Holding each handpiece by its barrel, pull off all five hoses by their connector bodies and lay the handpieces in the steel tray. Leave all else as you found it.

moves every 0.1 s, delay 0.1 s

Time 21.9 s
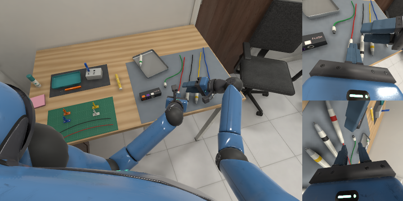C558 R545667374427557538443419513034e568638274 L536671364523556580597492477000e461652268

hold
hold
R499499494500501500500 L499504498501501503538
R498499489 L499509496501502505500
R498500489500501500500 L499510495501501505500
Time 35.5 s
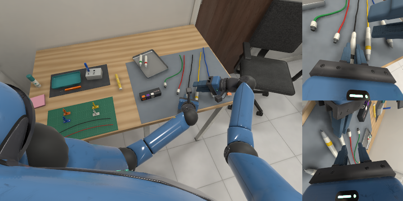C558 R559667375427557537443419512034e574634278 L551684370518556581598500478016e475648277

L499481496500500498500
L497476491499500496500
L496474487499500495500
L497479488499500495500
L498488492
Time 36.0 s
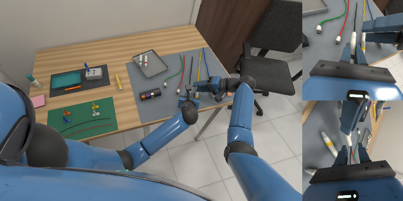C558 R559667375427557537443419512034e574634278 L550673366522556580597493478016e472649274

L500495496500500498500
L500498499
hold
hold
hold
R492505503500501500500
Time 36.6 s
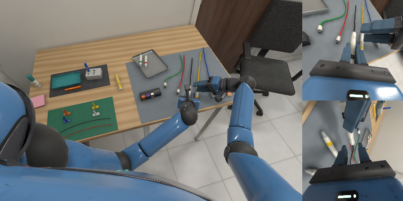C558 R559667375427557537443419512034e574634278 L550671364523556580597491478016e471650273

R485511507 L500500500
R484512507
R488509506
R494504503
R498501501
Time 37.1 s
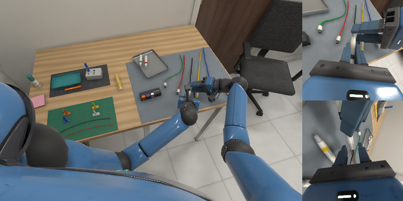C558 R553672378427557538443419513034e572633280 L550671364523556580597491478016e471650273

hold
R500499499500500500466
hold
hold
R500500500
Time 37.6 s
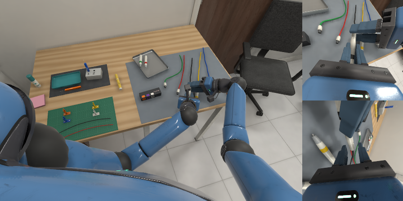C558 R552672378427557538443419513034e571633280 L550671365523556580597491478016e471650273

hold
hold
hold
R500499503 L500500498
R501499507 L499500497
R502499511 L499500494
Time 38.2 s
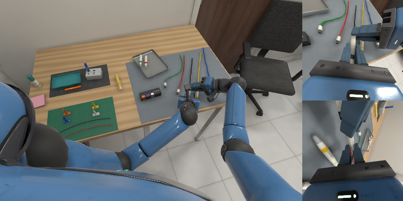C558 R552672378427557537443419513014e572633280 L550671365523555580597491478016e471650273

R503499514 L499500492
R503499513 L499499491
R502500507 L499499496
hold
R501499501
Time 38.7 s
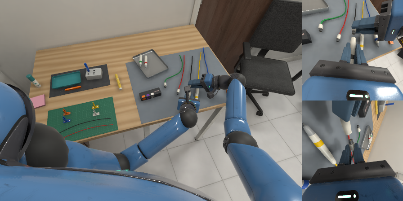C558 R553672383427557537443419513014e573628286 L549671362523556580597491478016e469650272

hold
hold
R500500500500500499500 L493498508500499501500
R500501500500500498500 L485496517500498501500
R499503500499500497500 L477495528500498501500
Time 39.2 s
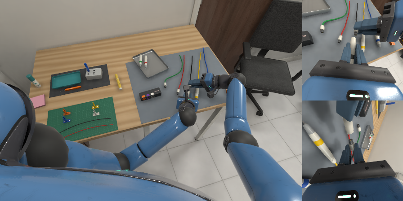C558 R554672384428558538442419513014e573628286 L547670365522556580597492479016e469650272

R499504500499500496500 L470496536500497501500
R500504500499500496500 L467497539501496501500
R500504500499500496500 L466499539501496501500
R500504500499500496500 L467500539500496502500
R500504500499500496500 L467500539500495502500
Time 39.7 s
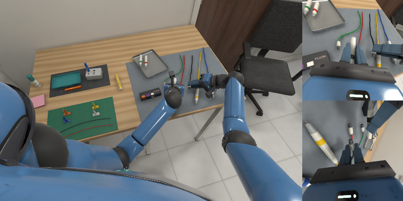C558 R554674384432564537437424514014e572628286 L530669385516556581599494485016e468650277

R500505500499500495500 L467500538501495502500
R500505500499500495500 L467500539501495502500
R500505499499500496500 L467501539500495502500
R500506500499500496500 L466501539500495501500
R500507500499500496500 L467502538501496501500
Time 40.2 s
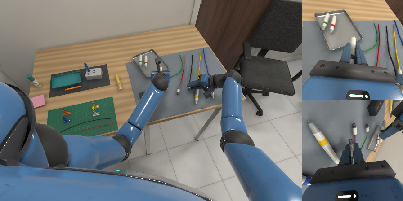C558 R554678384438570535431430516014e571628286 L512670407506556582600497494016e469647288

R500508500499500496500 L468504537500496502500
R500509500499500496500 L471510533500496502500
R500509500500500497500 L477517527500497501500
R500506499500500498500 L487522515500498501500
R500504499 L496522504
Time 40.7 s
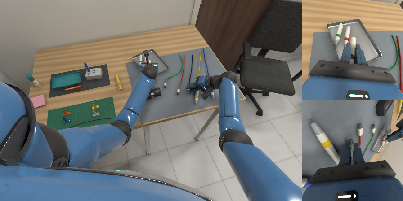C558 R554682384442574534426435517014e569628287 L497676425499556583600500501016e469642301

L500517499
R500500500500500500510 L500510499500500500510
R500499500500500499509 L500504499
L500502499
hold
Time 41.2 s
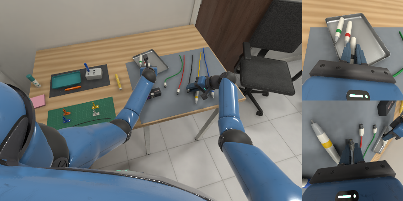C558 R554683384443575534425436517020e569628287 L496683425499556583600500501016e469641302

hold
hold
hold
hold
hold
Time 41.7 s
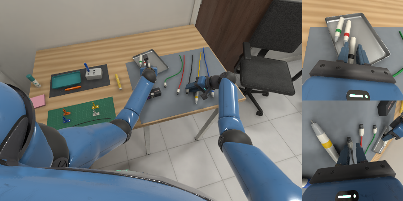C558 R554683384443575534425436517023e569628287 L496683425499556583600500501026e469641302

R502496499 L500488500500500500511
R506492498 L502476498
R510488497500500501500 L515471489500502500500
R513486496500500502511 L529473479500504500500
R515485497502501503500 L538482471501504500500
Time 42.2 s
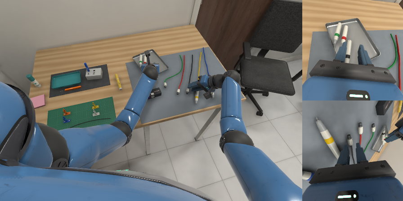C558 R557679383443574534426435517023e570628286 L501673422501556583600500499037e469642300

R516486497502502504500 L542492467500505500500
R515487496503502505500 L544498466500505500500
R515488497503502505500 L545500467500505500500
R514489497503502506500 L544501467500505500500
R514489498504502506500 L544500467500506500500
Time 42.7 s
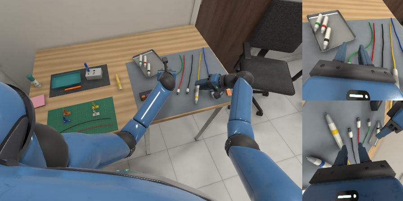C558 R565672382438568540432428516034e575630283 L524670404508556582600500490037e473645291

R513492498503503506500 L544499466500506500500
R512492498503503506500 L545500466500505500500
R511493497503502505500 L544502466500505499500
R509495498503502504500 L544504467500505499500
R506497499502502503500 L542507468500504500500
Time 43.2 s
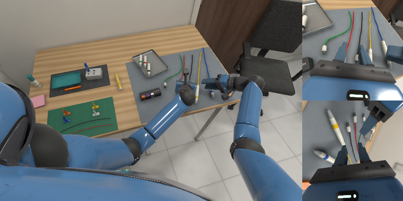C558 R572668380433558546441421514034e578631280 L549671385516556581598500480037e479645285

R503498499501501502500 L539509470500503500500
L528510478
L517508487499501500500
L508504494
L502501498
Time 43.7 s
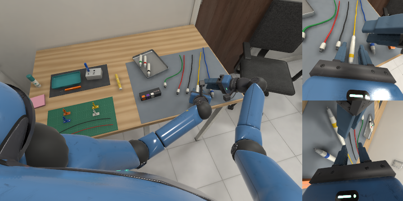C558 R573667380433556548443419514034e579631279 L565675373519556580597500477037e486644283

L500500499
R500499500
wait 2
L500505502
L501511505
L502516507
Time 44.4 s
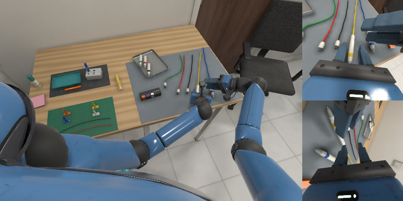C558 R573667380433556548443419514034e579631279 L565676373520556580597500476037e486643283

L502517507
L502513505
L501507503
L500503501
hold
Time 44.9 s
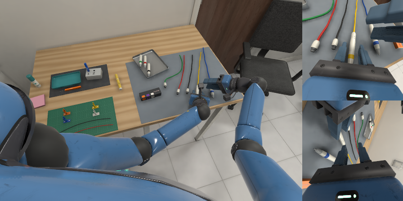C558 R573667380433556548443419514034e579631279 L566684376519556580597500477037e488642285

L500500499
L500500499500500500462
hold
hold
hold
hold
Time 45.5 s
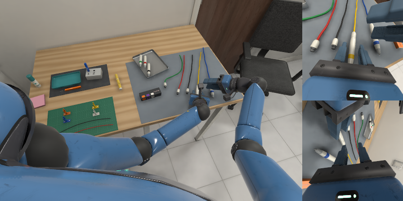C558 R573667380433556548443419514034e579631279 L566684376519556580597500476033e488642285

hold
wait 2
L500498500
L499487497500500497500
L498476494499500493500
L496474490497500488500
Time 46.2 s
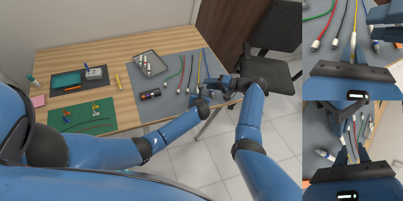C558 R573667380433556548443419514034e579631279 L566682376521556580597498476016e487642284

L496476488496500485500
L496483490497500487500
L498489494499500492500
hold
L500498500500500499500
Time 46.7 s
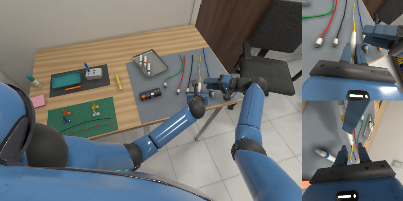C558 R573667380433556548443419514034e580631279 L564671371532554577594476477016e480646280

hold
hold
hold
R493506505 L500500500
R486511510
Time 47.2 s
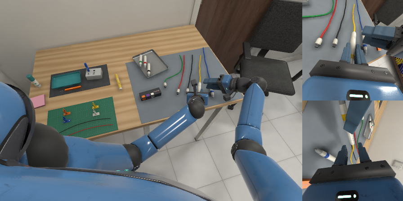C558 R573667381433556548443419514034e579631279 L564671371533554577594476477016e479646280

R485511511
R489508509
R494504504
L500499499
hold
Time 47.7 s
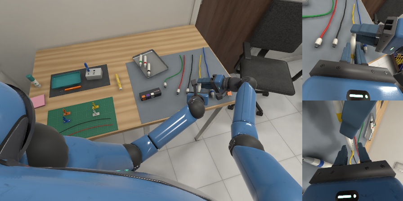C558 R567672385433556548443419514034e578629283 L564671371533554577594476477016e480646280

R501500500500500500466
R500500500
hold
hold
hold
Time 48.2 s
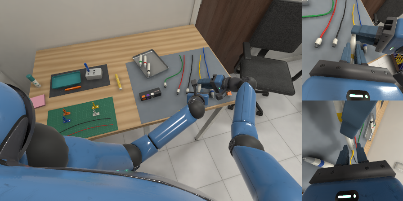C558 R567672385433556548443419514019e578629283 L564671371533554577594476477016e480646280

hold
R500499500
R501499503 L500500498
R501499507 L499500497
R503499511 L499500495
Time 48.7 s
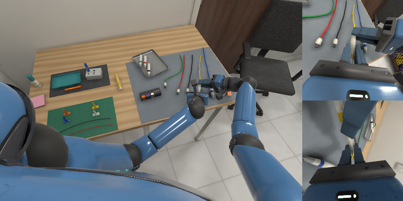C558 R567672385432556547443419514014e578629283 L564671371533554578594476477016e480646280

R504498514 L499500492
R504498513 L498500491
R502499507 L499499496
L500499498
R500500501
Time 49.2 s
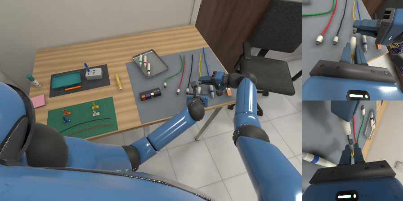C558 R569672390432556548443419514014e580623289 L564671368533554577594476477016e478647278

hold
hold
R500500499 L493498508500499501500
R500501499500500499500 L485496518
R500503500499500497500 L476495529500498502500
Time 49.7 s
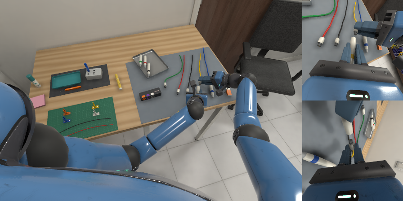C558 R569672390433556548443419514014e580623289 L562670371532555577595477478016e478647279

R499503500499500496500 L470496536501497503500
R499503500499500496500 L468498540501496504500
R499504500499500497500 L467499540500496504500
R500504500499500496500 L467499539500496504500
R500503500499500496500 L468500539501496504500
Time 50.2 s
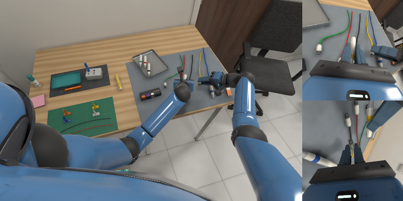C558 R569674390437561547437424515014e579623289 L545669391524556579597482483016e477646286

R500504499499500496500 L468500539501495504500
R500504499499500496500 L467500539501495504500
R500505500499500497500 L467500539501496504500
R500504500499500497500 L467501539501496504500
R500505500499500496500 L467500539500496504500
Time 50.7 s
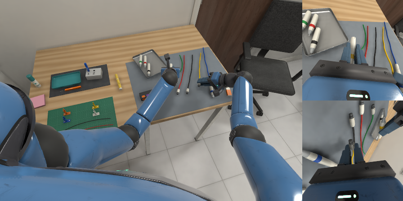C558 R569677390441566546432428517014e577624289 L527670413513556582599490491016e477642297

R500506500500500496500 L467500539500496504500
R500507499500500496500 L468501539501495504500
R499507499499500496500 L469504538501495504500
R499508500499500497500 L472510533500496504500
R500508500499500498500 L477517526500497503500
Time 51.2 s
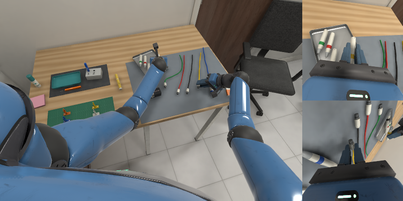C558 R569680390446571545427434518014e576624289 L509672435502556583600498499016e476633312

R501506500 L487522515
R501503500500500499500 L496522505
R500501499500500499500 L500517500
R500499499500500499510 L501510498500500500510
R500499499500500500509 L501504499
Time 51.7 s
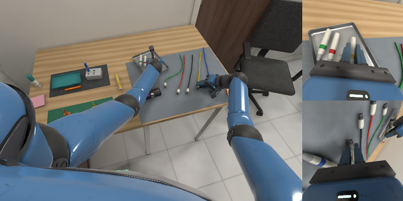C558 R569683390448573544426436518014e575624289 L504682441499556583600500501016e477626321

hold
hold
hold
hold
L500500499
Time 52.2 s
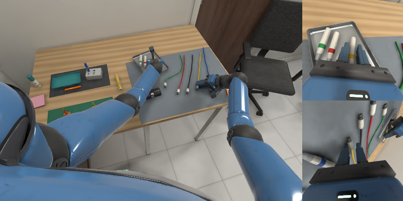C558 R569683390448573544426435518023e575624289 L505683441499556583600500501026e477625321

hold
hold
hold
R503496499 L500489500500500500511
R507491498 L502477499
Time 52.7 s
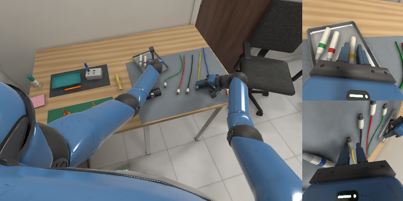C558 R569683390448573544426435518023e575624289 L505683440499556583600500501026e477625321

R511486496 L512470491
R514483496501500500511 L524470482500501500500
R515482495501500501500 L534477476501502500500
R516482495502500502500 L540486473501502500500
R516483495502500502500 L542492472500502501500
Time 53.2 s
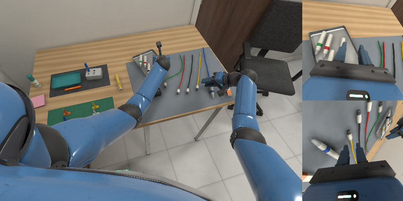C558 R576674388447572545426435518024e578625288 L516669432501556583600500499037e479631314

R516484495502500503500 L542494472500502500500
R516483495503500503500 L542495471500502500500
R516483495503500503500 L542495471500502500500
R516483494503501504500 L542494471500502500500
R517483494503501504500 L542494471500502500500
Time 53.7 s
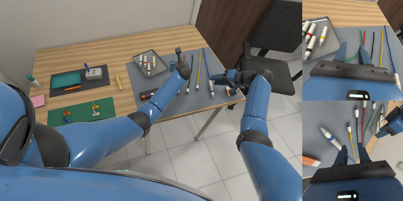C558 R585665385444566549430430514034e583626285 L540666416504556583600500495037e487633306

R517484495504500503500 L542494471500503500500
R517483495504500503500 L542495472
R516484494503500504500 L542495472500502500500
R516484494503500504500 L542494471500502500500
R515485495503500503500 L542495471500502500500
